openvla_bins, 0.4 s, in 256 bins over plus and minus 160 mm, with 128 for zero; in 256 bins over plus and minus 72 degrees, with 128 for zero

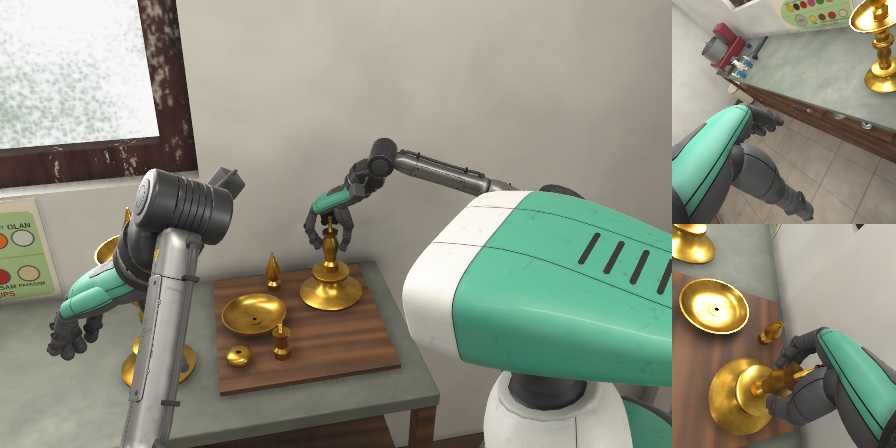R -11 39 1233, 3 87 50, -94 -13 30, 36, tips 15 21 124, 24 72 125, 7 73 125, -9 40 61, -22 40 54. L -216 132 639, 1 87 50, 94 17 -31, 96, tips 15 12 123, 21 -106 124, 4 -106 125, -13 -107 122, -28 -104 102. Base. Camera 1568, -1 -87 -50

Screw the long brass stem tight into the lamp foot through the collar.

129 127 128 127 60 90 73 128 132 128 128 126 128 128 124 128 128 128 129 129 127 133 128 128 128 128 128 128 255 128 128 128 128 128 128 128 128 128 128 128 128 128 128 128 128 128 128
